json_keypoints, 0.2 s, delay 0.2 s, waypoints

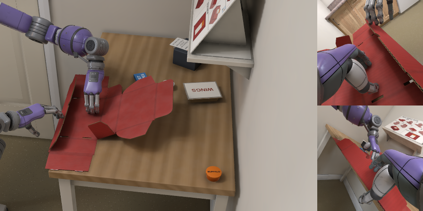R 436 -97 819, 36 35 -86, 60 62 50, 77, tips 15 1 124, 21 93 125, 4 93 126, -14 103 120. L 565 59 797, 2 0 -100, -5 100 0, 52, tips 15 -16 124, 20 -84 125, 4 -83 125, -12 -85 122. Base. Camera 897 -1270 1892, -5 78 -63, 99 9 4
{"right": {"points": [392.9, -139.2, 922.6, 406.8, -126.8, 794.5, 465.3, -66.9, 843.3], "thumb": [14.6, 0.9, 124.4], "index": [21.3, 92.6, 125.5], "middle": [3.6, 92.7, 125.7], "ring": [-13.6, 103.0, 120.4]}, "left": {"points": [562.4, 59.3, 917.0, 562.6, 95.4, 797.0, 566.4, 23.4, 797.0], "thumb": [15.4, -16.0, 123.9], "index": [20.0, -83.5, 124.9], "middle": [3.7, -82.7, 124.9], "ring": [-12.3, -84.8, 121.5]}, "base": [0.0, 0.0, 0.000]}

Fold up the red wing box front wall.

{"right": {"points": [360.8, -157.0, 900.1, 386.5, -135.1, 774.5, 445.8, -82.6, 835.7], "thumb": [14.6, -1.2, 124.3], "index": [21.3, 93.9, 125.3], "middle": [3.7, 94.2, 125.6], "ring": [-14.2, 108.2, 119.2]}, "left": {"points": [561.1, 61.2, 904.3, 559.8, 102.0, 784.9, 563.9, 24.3, 783.6], "thumb": [15.5, -9.9, 124.7], "index": [20.9, -82.6, 125.4], "middle": [4.0, -83.2, 125.1], "ring": [-12.4, -85.6, 121.5]}, "base": [-0.3, -0.4, 0.000]}
